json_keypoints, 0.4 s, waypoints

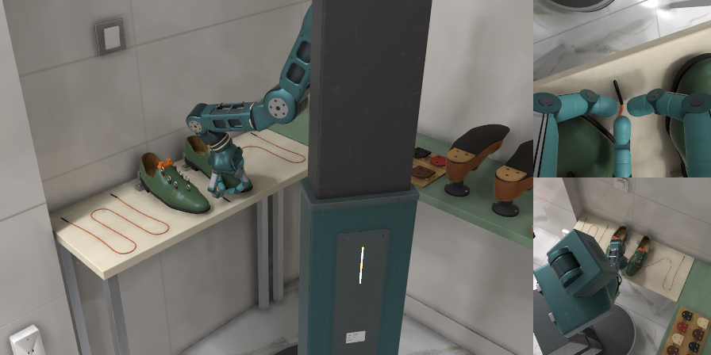R 297 254 17, 5 8 -100, 24 97 9, 13, tips 0 -15 136, 13 7 137, -13 7 137. Base. Camera -1230 386 934, 86 -14 -49, -17 -99 -1
{"arm": {"points": [291.6, 244.3, 136.6, 293.2, 237.9, 15.7, 301.0, 269.8, 18.6], "thumb": [0.0, -14.7, 136.3], "index": [12.8, 7.4, 136.7], "middle": [-12.8, 7.4, 136.7]}, "base": [0.0, 0.0, 0.000]}

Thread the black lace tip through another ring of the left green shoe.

{"arm": {"points": [303.6, 254.9, 140.5, 302.2, 238.5, 20.5, 303.8, 271.6, 20.5], "thumb": [0.0, -14.1, 136.3], "index": [13.6, 8.0, 136.2], "middle": [-13.6, 8.0, 136.2]}}
